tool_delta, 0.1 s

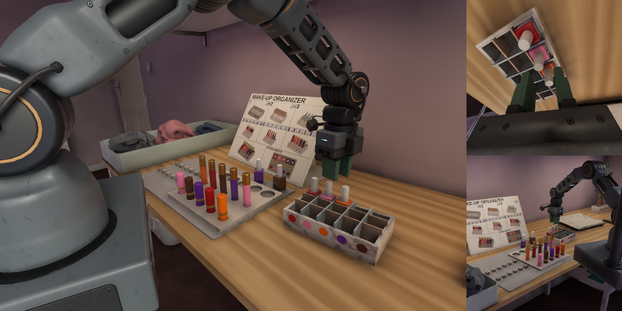R 232 233 518, 0 100 0, 87 0 49, 30. Base. Camera 358, -2 33 94, 100 5 0

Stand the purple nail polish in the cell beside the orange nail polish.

R544494491500500494500 B500500500
